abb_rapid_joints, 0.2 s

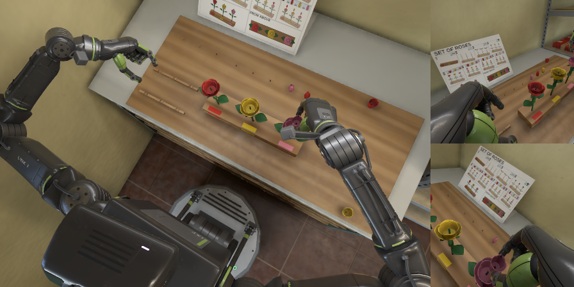R joints 99 54 -84 110 87 -63 45, 487 -132 244, -9 25 -96, 94 35 0, 13, tips 16 27 124, 16 68 126, 7 43 69, -10 41 61, -21 40 55. L joints 77 88 -61 107 121 -62 9, 418 315 269, -11 -52 -85, -95 30 -7, 31, tips 15 -15 125, 15 -79 126, 6 -44 74, -10 -40 66, -22 -39 59. Torso joints 379. Base. Camera 231 -142 1017, 12 22 -97, 49 -86 -14
T_ROB_R: MoveAbsJ [98.9,53.8,-83.8,110.4,86.7,-63.1,44.7], vmax, fine, tool0;
T_ROB_R: g_MoveTo 13.2;
T_ROB_R: Set_thumb [15.8,27.3,124.3];
T_ROB_R: Set_index [15.5,67.6,125.5];
T_ROB_R: Set_middle [6.5,43.5,69.3];
T_ROB_R: Set_ring [-9.7,40.8,61.3];
T_ROB_R: Set_little [-21.1,39.9,55.3];
T_ROB_L: MoveAbsJ [76.9,88.0,-60.8,107.2,121.1,-62.1,9.0], vmax, fine, tool0;
T_ROB_L: g_MoveTo 31.0;
T_ROB_L: Set_thumb [14.7,-15.1,124.7];
T_ROB_L: Set_index [14.8,-78.5,125.7];
T_ROB_L: Set_middle [6.4,-43.7,74.3];
T_ROB_L: Set_ring [-9.8,-39.8,65.8];
T_ROB_L: Set_little [-21.7,-39.4,59.2];
Set_torso [379.4];
Set_base [0.0,0.0,0.0];

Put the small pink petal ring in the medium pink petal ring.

T_ROB_R: MoveAbsJ [98.6,54.0,-84.2,112.5,84.6,-62.8,47.2], vmax, fine, tool0;
T_ROB_R: g_MoveTo 0.0;
T_ROB_R: Set_thumb [16.1,30.6,123.6];
T_ROB_R: Set_index [15.9,63.9,124.8];
T_ROB_R: Set_middle [6.5,43.5,69.2];
T_ROB_R: Set_ring [-9.8,40.9,61.1];
T_ROB_R: Set_little [-20.7,39.9,55.2];
T_ROB_L: Set_thumb [14.7,-15.2,124.7];
T_ROB_L: Set_index [14.8,-78.6,125.7];
T_ROB_L: Set_middle [6.5,-43.7,74.4];
T_ROB_L: Set_ring [-9.8,-39.7,65.8];
T_ROB_L: Set_little [-21.6,-39.4,59.2];
Set_base [-0.1,0.2,0.0];
